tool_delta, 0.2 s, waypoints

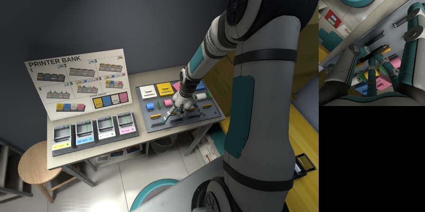R 180 730 449, 3 100 -7, -28 7 96, 10, tips 0 -13 146, 98 -32 141, 7 11 147, -8 11 146, -103 -33 138. Base. Camera 815, 8 83 55, 100 -10 0

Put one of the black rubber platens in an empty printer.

R555501500503501499490t500505498i500500500m499496498r501496498l500500500 B500500500
